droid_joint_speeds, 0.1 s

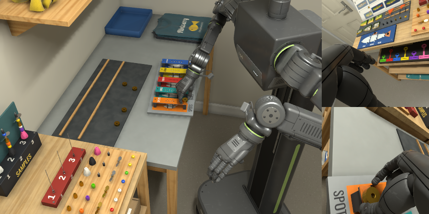R joints -37 63 -18 132 6 -38 40, 274 -241 887, 1 -1 -100, 92 40 0, 20, tips 12 16 105, 13 61 105, 6 37 55, -9 35 49, -18 34 45. L joints 117 104 -102 136 -109 77 -137, 379 389 1194, 0 0 -100, -99 -17 0, 81, tips 13 10 103, 18 -89 104, 3 -90 105, -11 -90 102, -24 -88 86. Torso joints 861. Base. Camera 698 927 1963, -19 -72 -67, -96 27 -2

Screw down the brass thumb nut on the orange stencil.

[1.55, 0.51, -1.50, -0.29, 1.98, 0.70, -2.30, 0.72, 0.000, 0.000, 0.000, 0.000, 0.000, 0.000, 0.000, 0.000, 0.031, 0.000, 0.000, 0.000, -0.012, 0.004, -0.005, 0.00, 0.00, 0.01, 0.02, 0.00, 0.01, 0.01, 0.00, 0.000, 0.000, 0.000, 0.000, 0.000, 0.000, 0.000, 0.000, 0.000, 0.000, 0.000, 0.000, 0.000, 0.000, 0.000, 0.000, 0.000, 0.000, 0.00]
